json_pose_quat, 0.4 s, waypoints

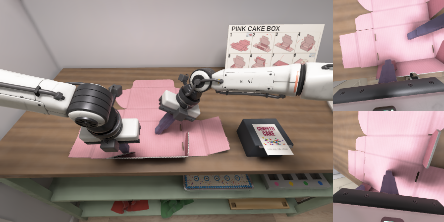R 502 29 877, -1 51 -86, 3 -86 -51, 0. L 405 131 907, 24 1 -97, 3 -100 0, 0. Base. Head 0 46. Camera 149 -1 1343, 70 0 -72, 0 -100 0
{"right": {"position": [0.502, 0.029, 0.877], "rotation": [0.265, -0.964, -0.017, 0.003], "gripper": 0.000}, "left": {"position": [0.405, 0.131, 0.907], "rotation": [0.001, -0.992, -0.016, -0.122], "gripper": 0.000}, "base": [0.000, 0.000, 0.000], "head": [0.000, 0.801]}

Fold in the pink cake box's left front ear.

{"right": {"position": [0.501, 0.028, 0.869], "rotation": [0.259, -0.966, -0.018, 0.005]}, "left": {"position": [0.425, 0.204, 0.915], "rotation": [0.001, -0.993, -0.017, -0.119]}}
